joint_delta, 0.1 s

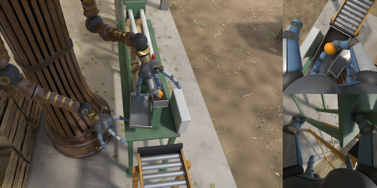R joints 69 17 -119 60 -19 -17 87, 568 -61 -17, 59 28 -75, 80 -34 50, 195, tips 0 -110 179, 110 0 179, 0 109 179, -109 0 179. L joints -1 4 -8 107 2 -75 130, 711 134 341, 57 -11 -82, 39 -84 39, 41, tips 0 30 178, 116 0 177, 0 -30 178, -116 0 177. Torso joints 651. Camera 1063 -503 1221, -36 50 -78, 79 62 3

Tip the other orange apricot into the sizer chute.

R500500501500500500500500t500500500i500500500m500500500r500500500 L500499500500499502500502t500500500i500500500m500498500r500500500
